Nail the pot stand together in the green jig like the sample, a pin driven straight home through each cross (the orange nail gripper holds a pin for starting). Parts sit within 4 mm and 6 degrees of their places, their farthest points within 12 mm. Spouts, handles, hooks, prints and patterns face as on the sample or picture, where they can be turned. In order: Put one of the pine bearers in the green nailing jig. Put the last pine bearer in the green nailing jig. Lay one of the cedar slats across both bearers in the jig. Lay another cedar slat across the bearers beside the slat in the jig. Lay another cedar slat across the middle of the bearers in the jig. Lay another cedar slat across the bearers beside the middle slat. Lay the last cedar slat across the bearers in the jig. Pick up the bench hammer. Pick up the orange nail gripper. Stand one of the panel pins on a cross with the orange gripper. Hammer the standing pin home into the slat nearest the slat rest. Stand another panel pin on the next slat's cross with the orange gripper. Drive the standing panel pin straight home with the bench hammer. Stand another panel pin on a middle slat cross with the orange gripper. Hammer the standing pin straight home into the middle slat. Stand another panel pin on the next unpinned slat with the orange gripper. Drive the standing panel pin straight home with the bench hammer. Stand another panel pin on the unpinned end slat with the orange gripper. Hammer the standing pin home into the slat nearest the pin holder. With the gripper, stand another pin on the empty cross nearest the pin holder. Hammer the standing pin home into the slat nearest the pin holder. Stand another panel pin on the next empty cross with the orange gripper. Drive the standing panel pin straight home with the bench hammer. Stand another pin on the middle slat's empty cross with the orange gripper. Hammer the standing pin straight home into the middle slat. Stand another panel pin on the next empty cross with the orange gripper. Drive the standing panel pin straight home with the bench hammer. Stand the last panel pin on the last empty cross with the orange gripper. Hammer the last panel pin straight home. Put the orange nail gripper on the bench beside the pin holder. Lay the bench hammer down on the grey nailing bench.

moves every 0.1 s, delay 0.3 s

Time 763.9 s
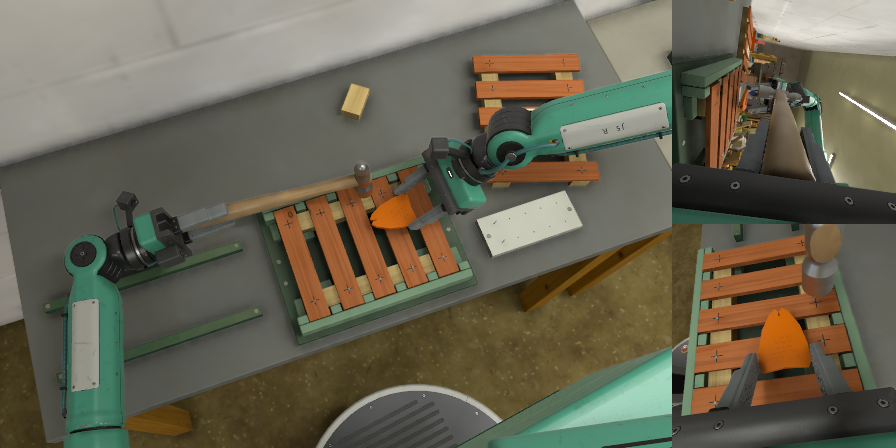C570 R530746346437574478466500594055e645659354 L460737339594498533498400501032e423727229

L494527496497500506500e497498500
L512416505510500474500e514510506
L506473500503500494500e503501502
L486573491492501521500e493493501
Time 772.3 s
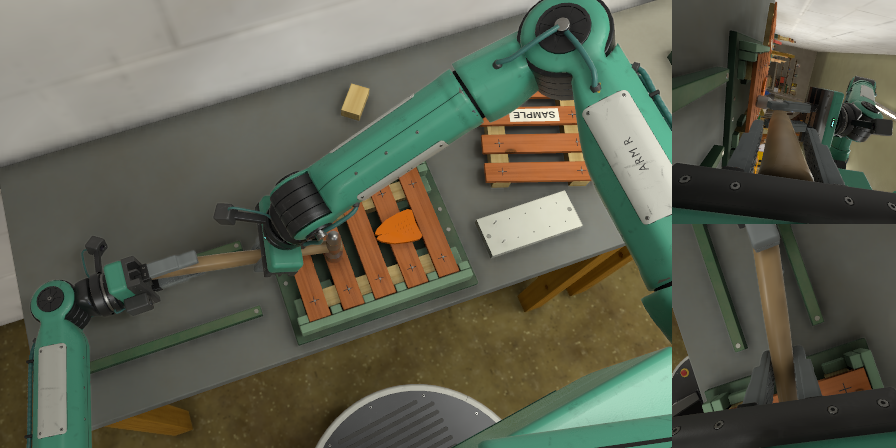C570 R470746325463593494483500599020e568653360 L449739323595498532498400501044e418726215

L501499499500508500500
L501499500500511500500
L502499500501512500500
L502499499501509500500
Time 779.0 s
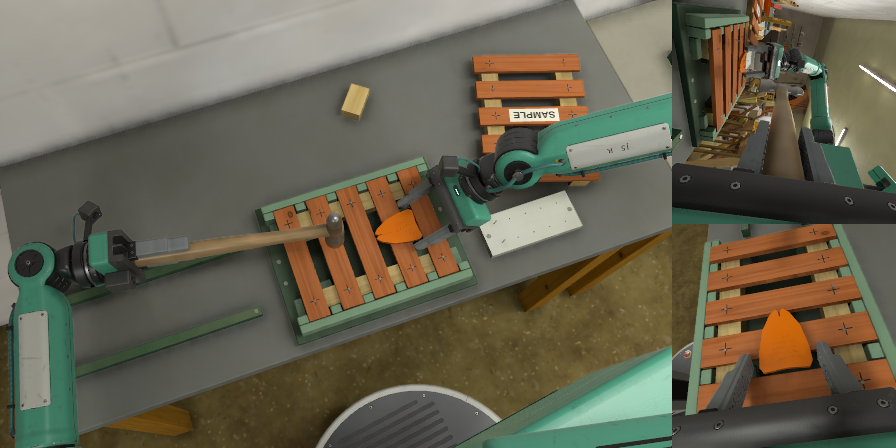C570 R532752341433571477467500595060e649666351 L449722323599498515498400500032e415720223

R500499499500500500490
hold
hold
hold
hold
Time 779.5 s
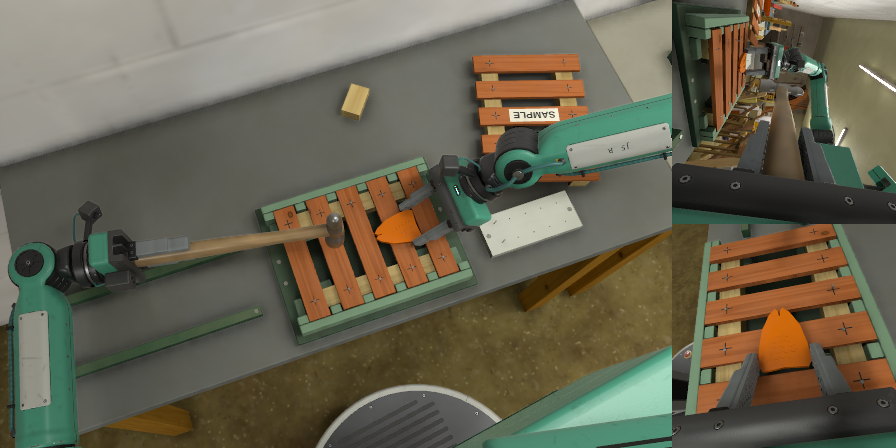C570 R532752341433571477467500594055e649666351 L449722323599498515498400500032e415720223

R500493499
R500486499
R501484499
R500485498
R500491498
hold
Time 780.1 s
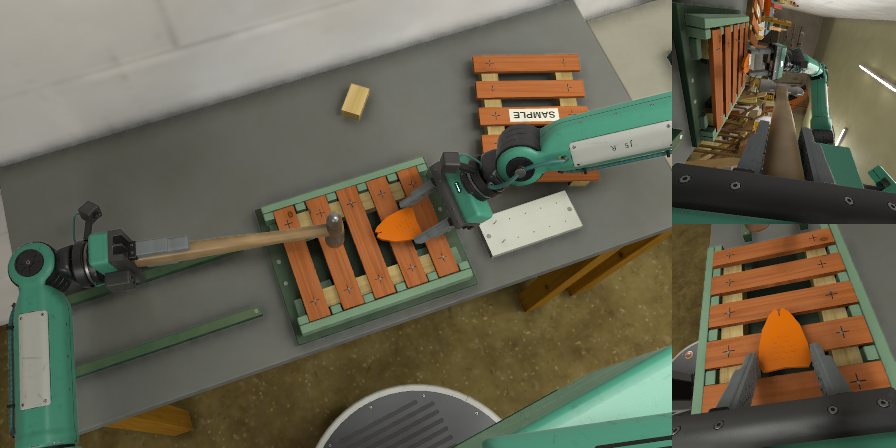C570 R532748341433571477467500595055e650665351 L449722323599498515498400500032e415720223

hold
R498500504501500499500
R495500509501499498500e488497507
R494500510501499497500
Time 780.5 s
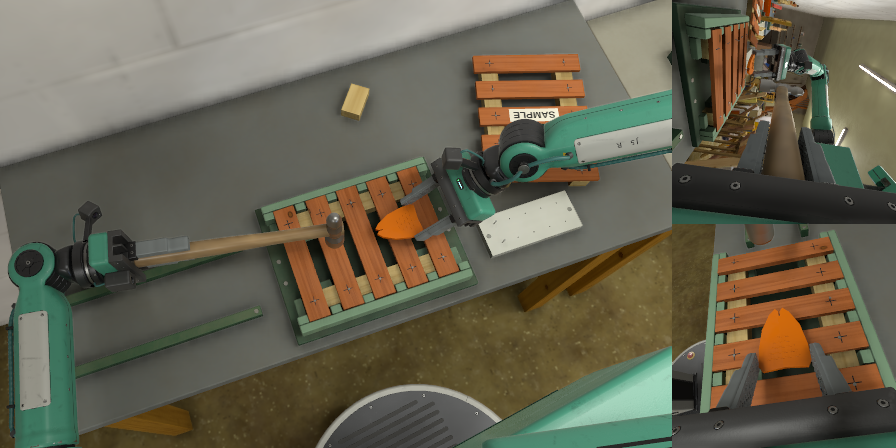C570 R532746341433571477467500594055e651663350 L449722323599498515498400500032e415720223

R495500508501499498500
R498500505
hold
hold
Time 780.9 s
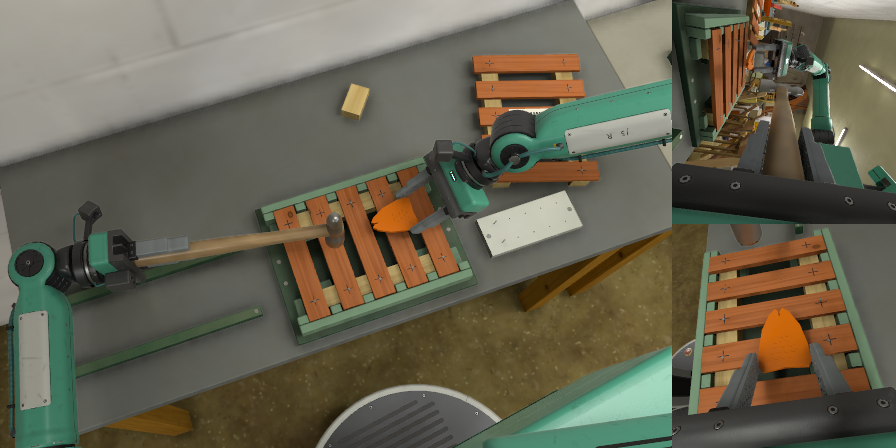C570 R530746345436573477466500594055e648662352 L449722323599498515498400500032e415720223

hold
L506502506500497496500
L511507513500494495500
R500499499 L517511518501491494500
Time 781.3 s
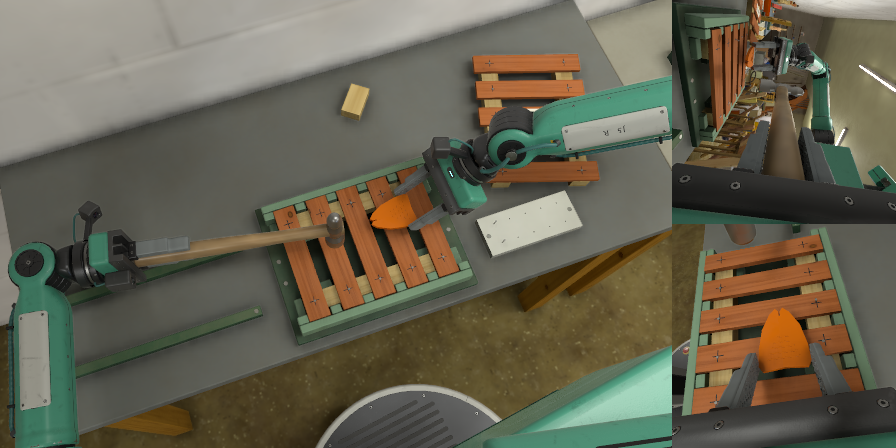C570 R530746346436573477466500594055e647662353 L449722323599498515498400500032e415720223

L519512521501490493500
L517511519501492494500e513511506
L512507513501494495500e508506506
L506502506e506504504
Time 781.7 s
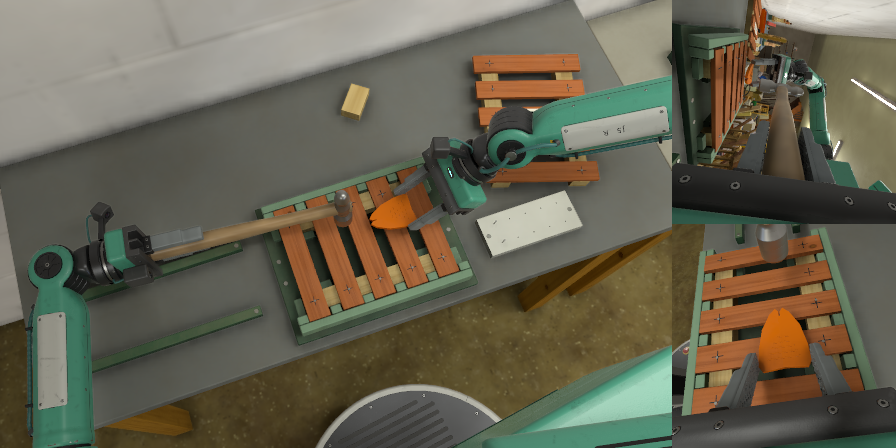C570 R529746346436573477466500594055e647662353 L454726330597494525494400500032e418724224

Le505504504
L500497499
hold
L502494499502500496500
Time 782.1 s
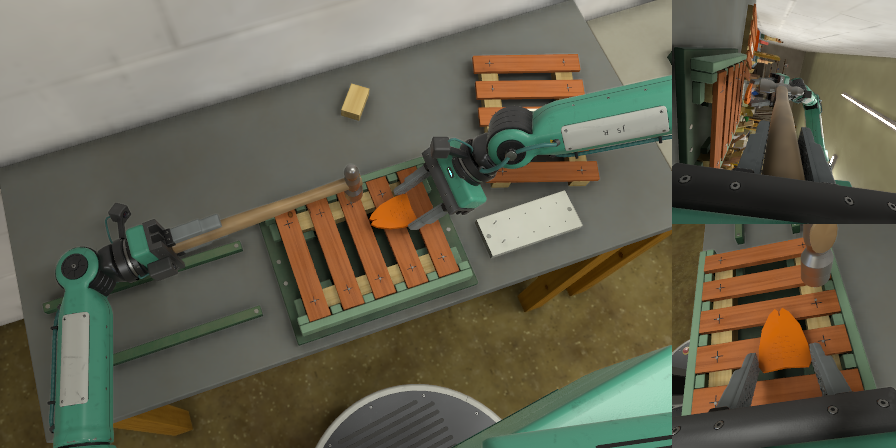C570 R530746346436573477466500594055e647662353 L459730335594492533491400499032e422727224

L508480501504500491500
L514465503507500486500
L517454503507500483500
L513467502505500488500
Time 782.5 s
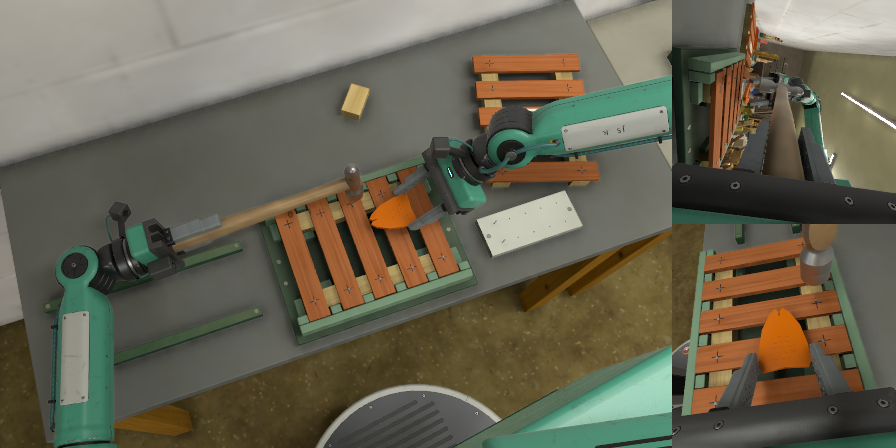C570 R529746346436573477466500594055e647662353 L459729335594490533490401498032e422727225

L495545497496500513500
L479608492489500531500e483485499
L492528497497500507500e493494499
L513416504510500473500e513510505
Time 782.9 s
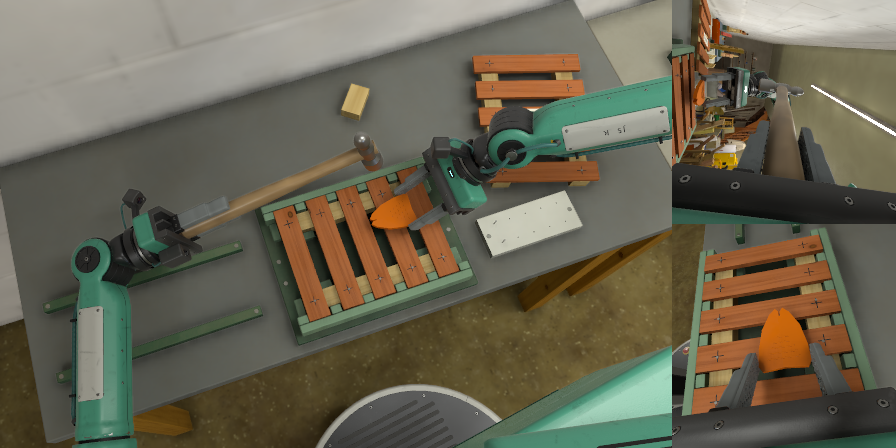C570 R530746346436573477466500594055e647662353 L465716337591475531476403491032e427731226

L507473500503500494500e503502501
L486574491493501521500e493492500
L494526496497500506500e498498500
L512418505509500474500e514511505
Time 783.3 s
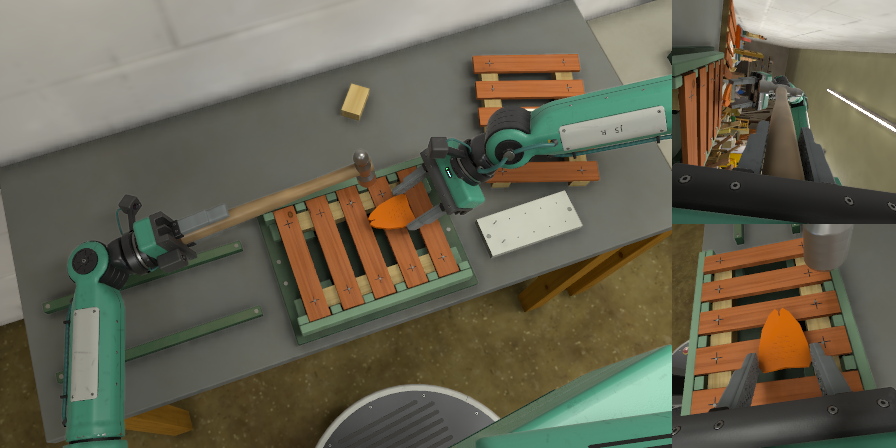C570 R529746346436573477466500594055e647662353 L464720337592479532480402493032e425729226

L506475500502500494500e503502502
L486575491493501521500e493493501
L494523496497500506500e498498500
L512416505510500473500
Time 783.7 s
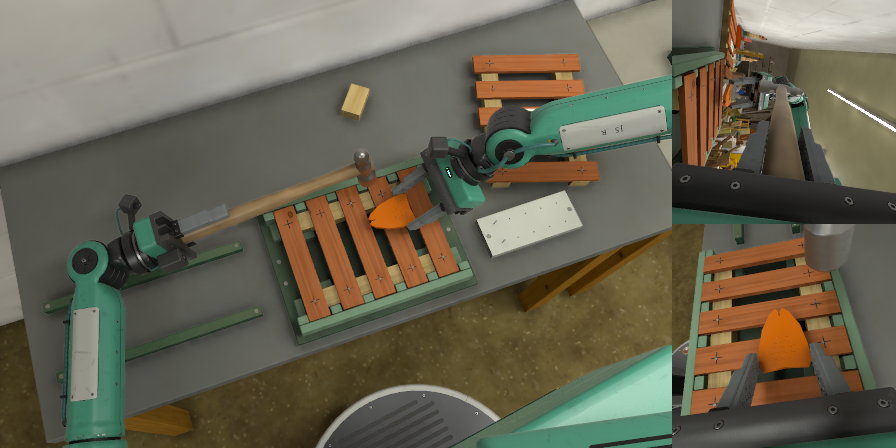C570 R529746346436573477466500594055e647662353 L464720337592479532480402493032e425729226

L506472500503500493500
L486574491493501520500e490491500
L488543494495500512500e489492498
L501447501506500483500e505504502
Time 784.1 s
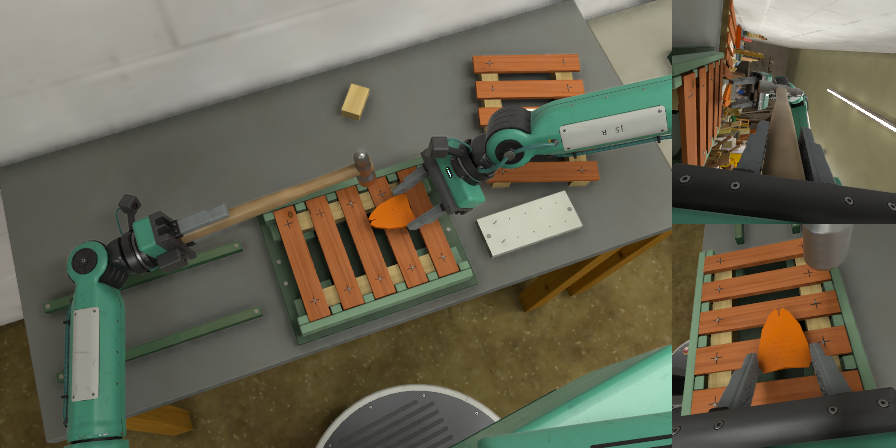C570 R529746346436573477466500594055e647662353 L464720337592479532480402493032e425730226

L504453499504500487500e505504500
L494499494501501498500e501500501
L492521495498500504500e498498501
L496506498e502501502
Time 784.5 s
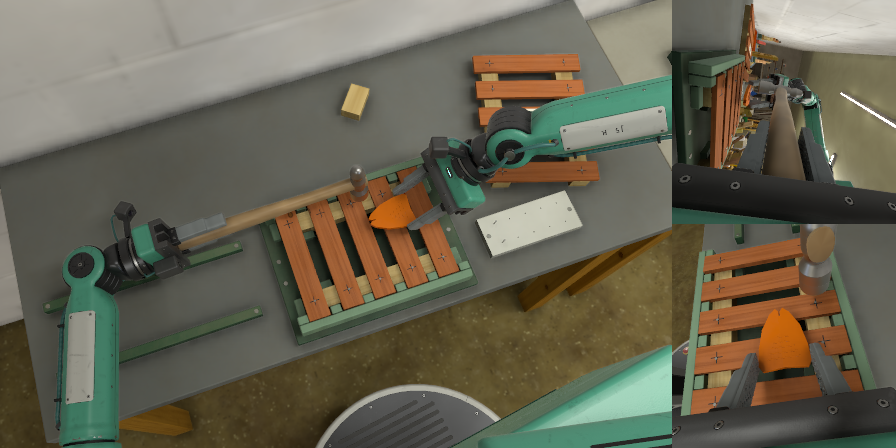C570 R529746346436573477466500594055e647663353 L461726336593486533486401496032e423728225

Le505503503
hold
L501497499
hold
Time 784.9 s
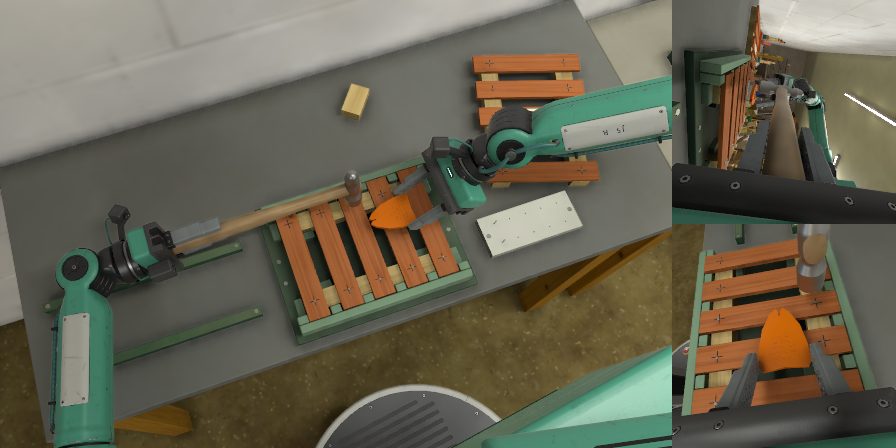C570 R529746346436573477466500594055e647662353 L458732335594492533493400498032e422727224

L504487502503500494500
L511468507505500488500
L516453508506500483500
L517450506506500482500
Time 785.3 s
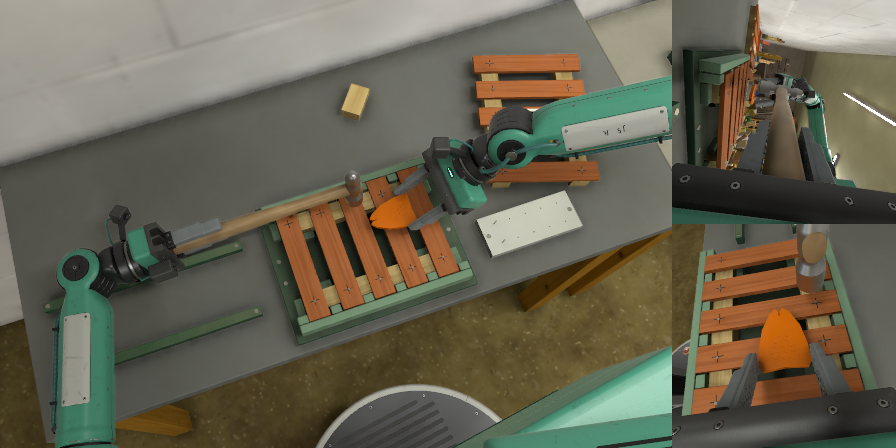C570 R530746346436573477466500594055e647662353 L458732335594492533492400498032e422727224

L505501501500501498500
L484592494491501527500e485488501
L482581493492500523500e484488498
L505456500505499485500e507506501
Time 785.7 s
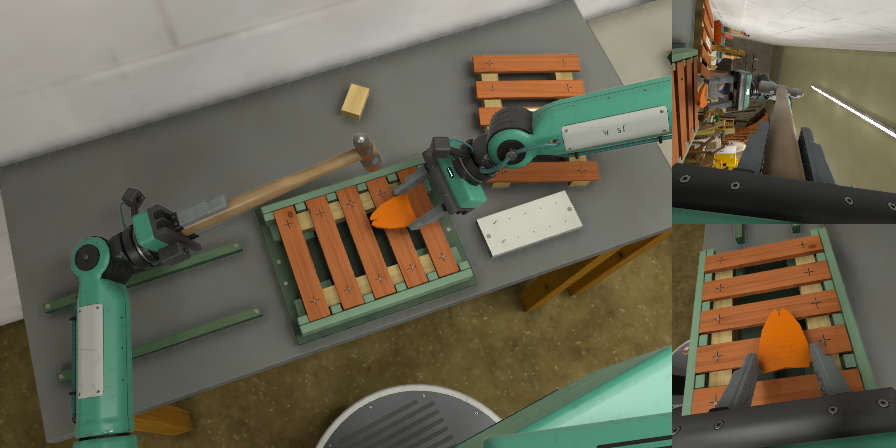C570 R530746346436573477466500594055e647662353 L465715338591472532473404491032e427731227

L515434503507500480500e512508503
L493538494497501511500e498496503
L487569493492500518500e493494500
L505456502504500485500e508506503
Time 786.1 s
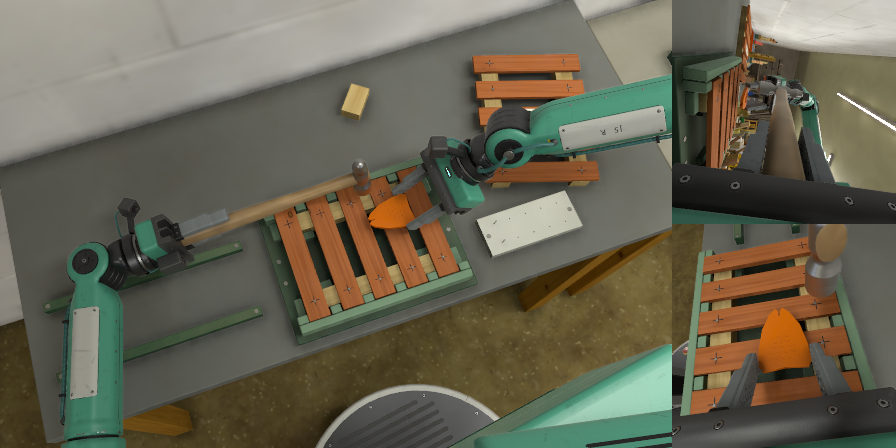C570 R529746346436573477466500594055e647663353 L463722338593481533482402494032e424729226

L512434504507500480500e510508504
L492539494497501510500e498497503
L487570492493500518500e493494500
L505457501505500486500e508506503
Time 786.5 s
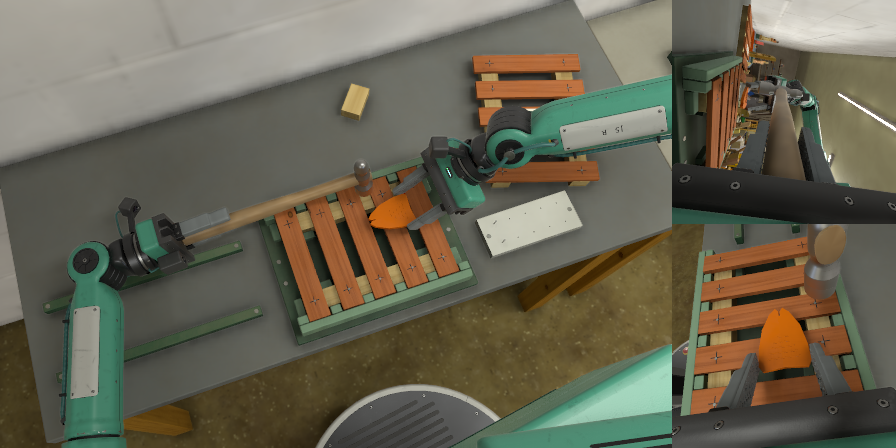C570 R529746346436573477466500594055e647662353 L463722338593481532482402494032e424729227

L513431504e511508504
L493532495498501508500e499498503
L484577492492500520500e493494499
L495490497501500496500e501501500
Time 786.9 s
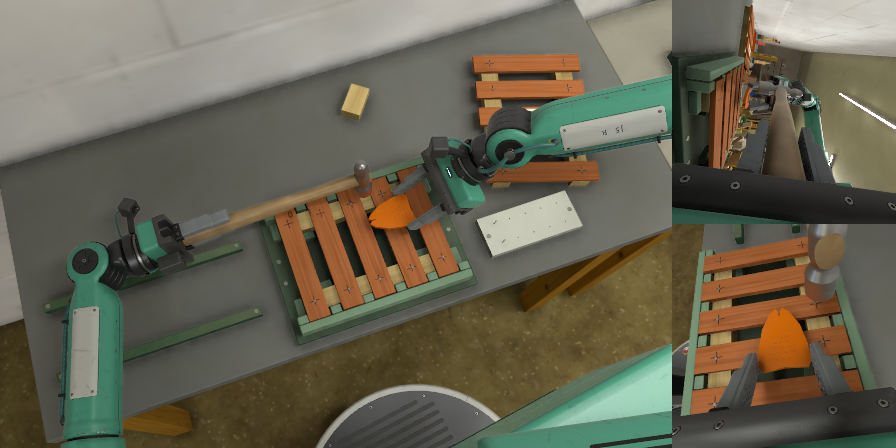C570 R529746346436573477466500594055e647662353 L463723338593482532483402494032e424729227

L506443500506500482500e507505501
L497477496503500492500e503501501
L491518494498500503500e499499501
L492517497e499499502
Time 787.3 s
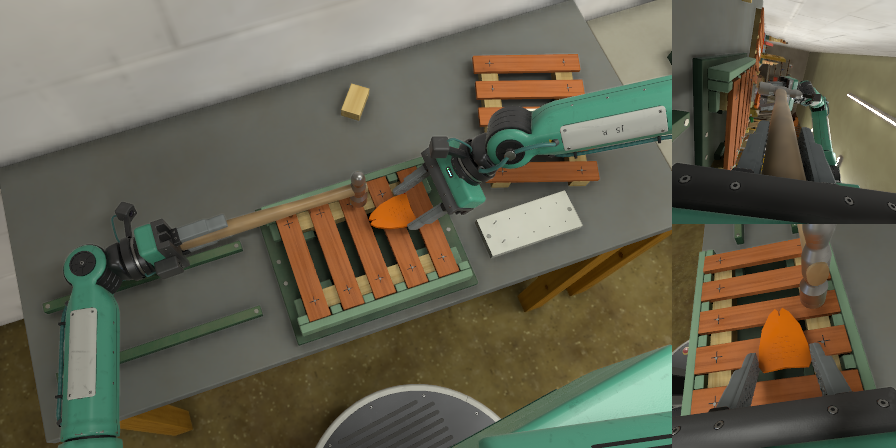C570 R529746346436573477466500594055e647662353 L460730337594489533490401496032e423728226

L498503499501500498500e503502503
L501497499e504503503
Le504503503
hold
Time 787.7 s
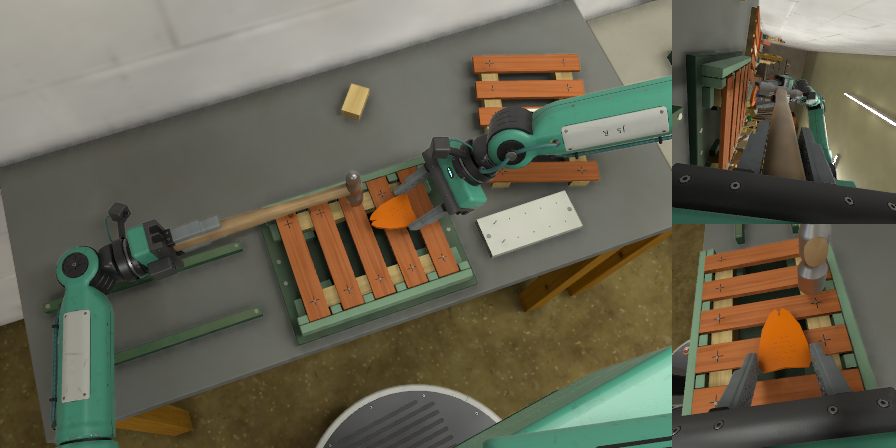C570 R529746346436573477466500594055e647662353 L458733336594492533492400498032e422727226

hold
L506478503503500490500
L513458507505500484500
L516449507506500482500
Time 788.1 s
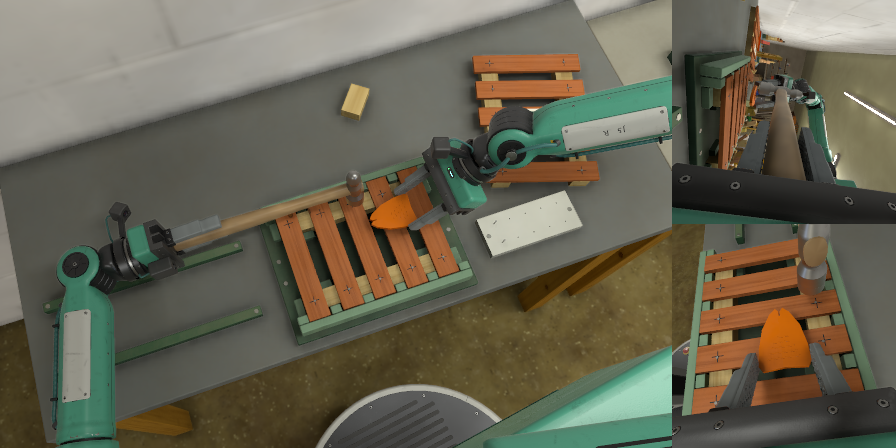C570 R530746346436573477466500594055e647662353 L458733336594492532493400498032e422728226

L512466504504500488500
L495545497496500512500
L479608491489500531500e484486500
L492528496497500507500e493494500
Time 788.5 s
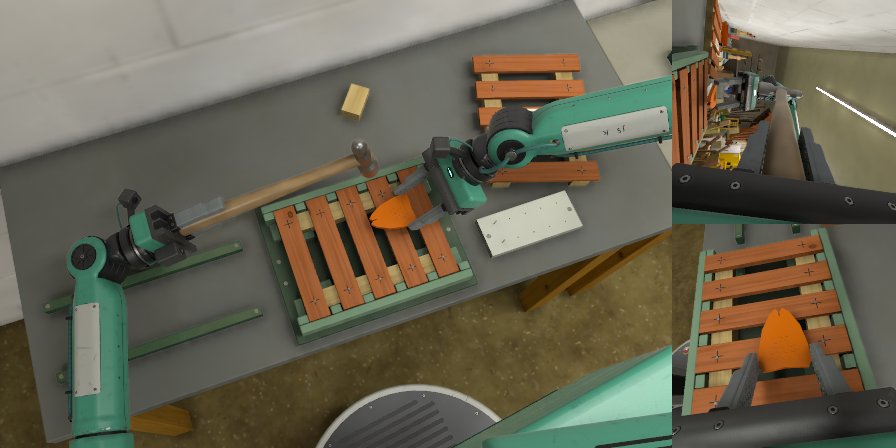C570 R530746346436573477466500594055e647662353 L463717339591474532475404492032e426730228

L513416504510500473500e512508505
L507475500503501494500e503502502
L486575491492501522500e492493502
L493525497497500507500e497498500
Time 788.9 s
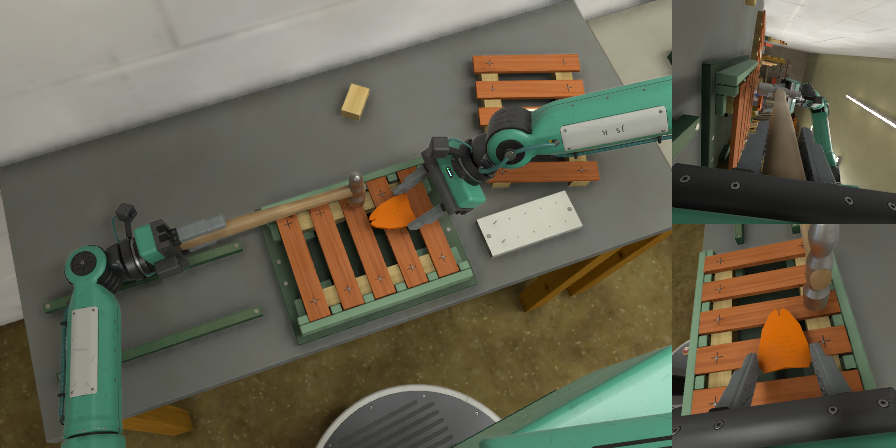C570 R529746346436573477466500594055e647662353 L461731338594488533488401497032e424728228

L512415505510500474500e514509505
L506471500503500493500e503501501
L485573491493500520500e492493501
L487544493495500512500e494496499
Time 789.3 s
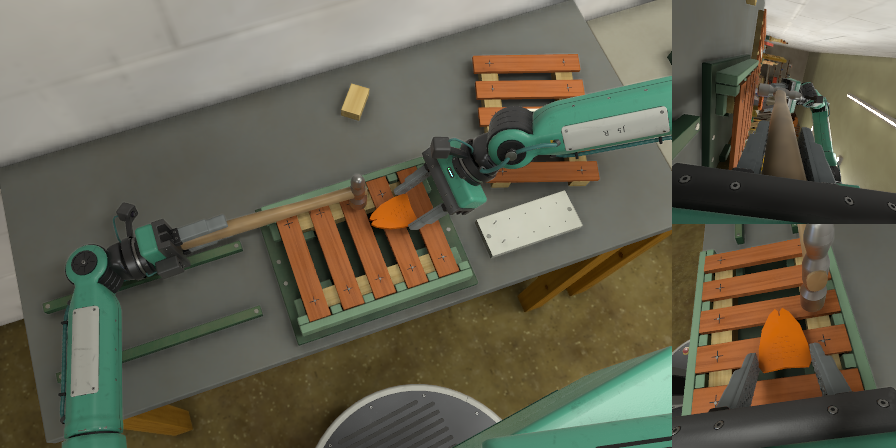C570 R529746346436573477466500594055e647663353 L461732338594489533489401497032e424729228

L503446501506500483500e507505502
L504453499505500487500e504502500
L493501494501501499500e500499502
L490520495498501504500e498498502
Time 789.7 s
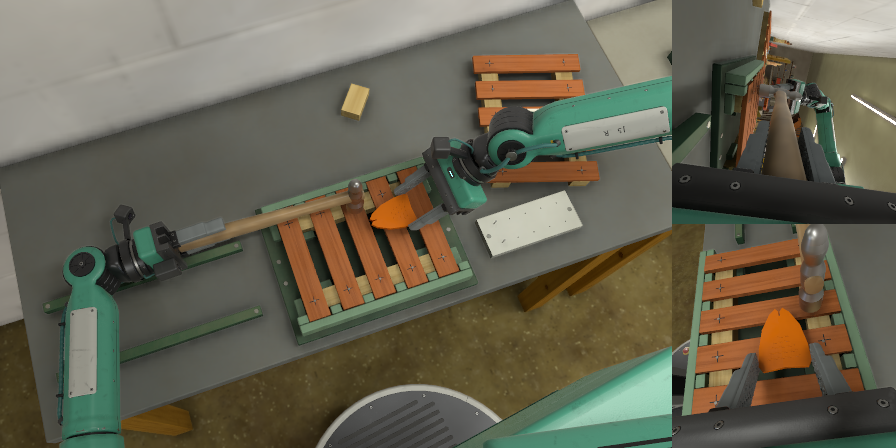C570 R529746346436573477466500594055e647662353 L459736337594494533494400499032e424728228

L495506498e502501503
L500498499501499496500e505503502
Le504503502
Le504503503
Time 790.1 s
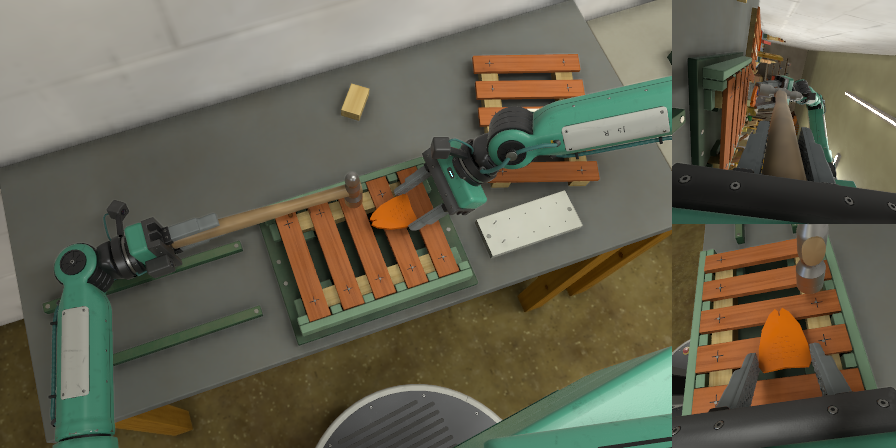C570 R530746346436573477466500594055e647662353 L457733337594493532493400498032e422727227

hold
hold
R513499498 L493494497
R527499497 L485489495
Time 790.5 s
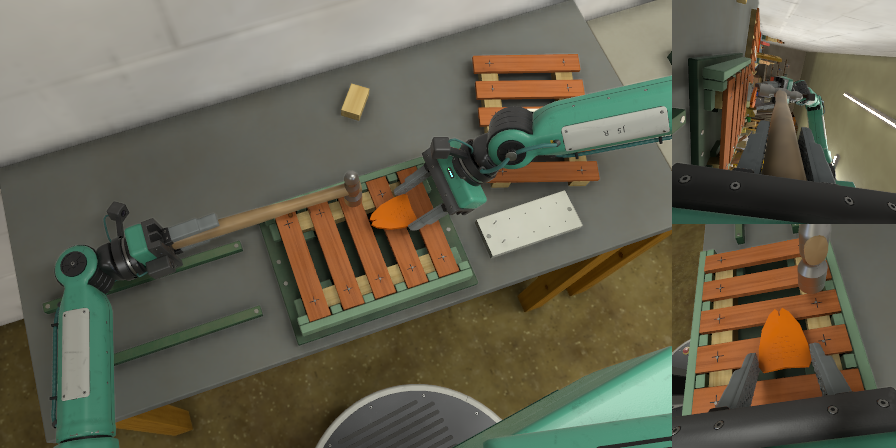C570 R530746346436573477466500594055e647662353 L457733336594492533492400498032e423727227

R541498496 L477484493501500496500
R550499495500500501500 L474483492
R555499494 L476485493
R555499495 L483488495
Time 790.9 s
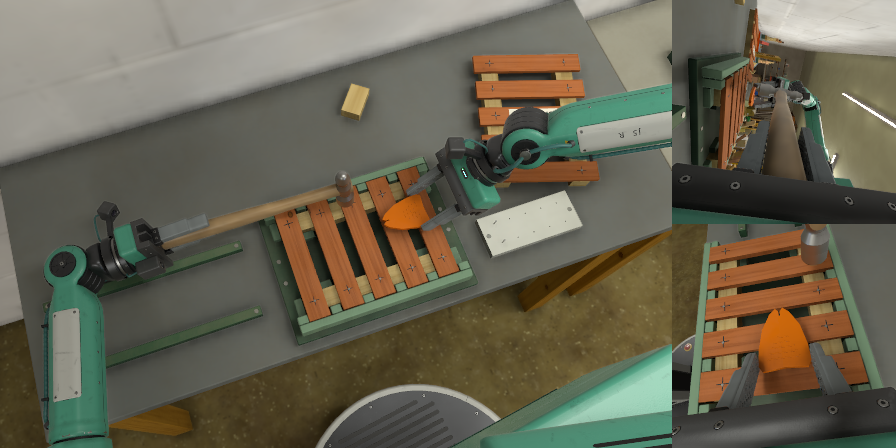C570 R537746346436573477466500594055e653662350 L453731336594492533492400498032e422726226

R555498495500500501500 L491493497
R555499495 L498496498501500496500
R556499495
R553501496
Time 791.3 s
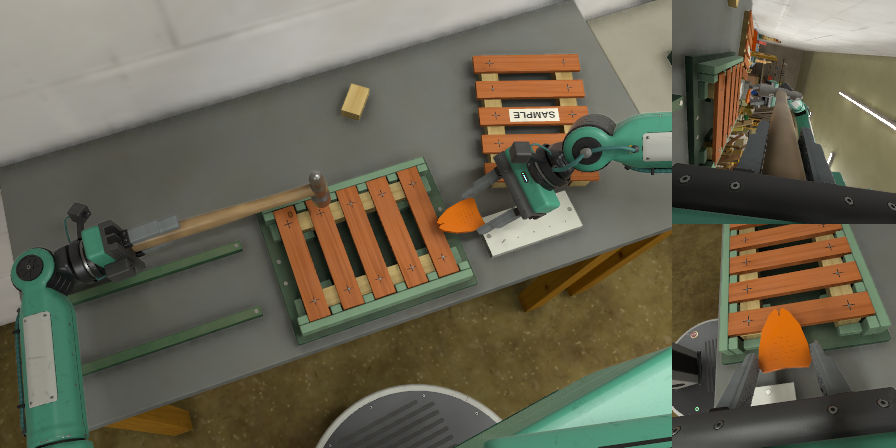C570 R560746344435572477466499594055e672662334 L443726333594491533491400498032e418723226

R543510497 L500498499
R531520499500500501500
R518525500
R510523501
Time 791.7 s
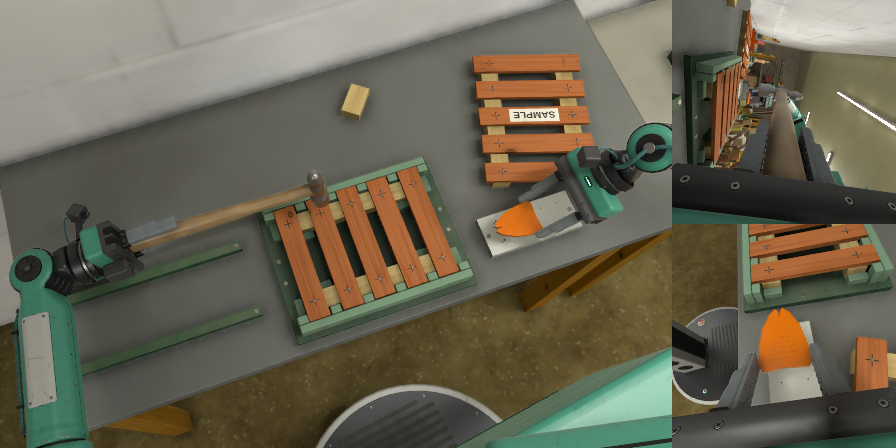C570 R583746343434571477467499594055e686658316 L444726333594490533490400498032e418723226

R503514500500500499500
R501504499
hold
hold
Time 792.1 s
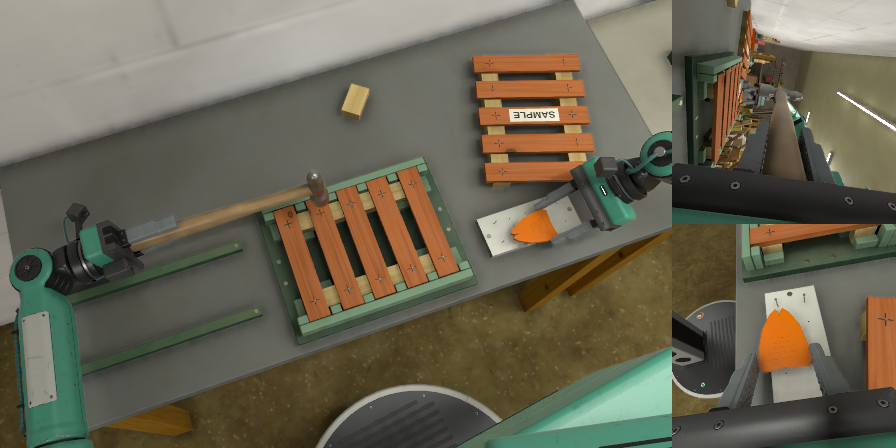C570 R590756343433571477466499594055e687658314 L443726333594490533490400498032e418723226

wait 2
L499497499
R499498499 L499497498
hold
R499499499
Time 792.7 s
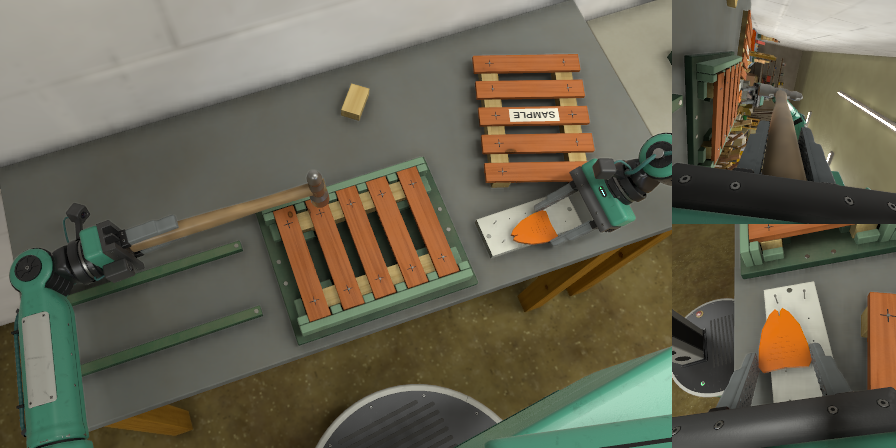C570 R590757343434571477467499594055e687658315 L443726333594490533490400498032e418723226

hold
hold
R493499495501500497500
R485500492502500494500
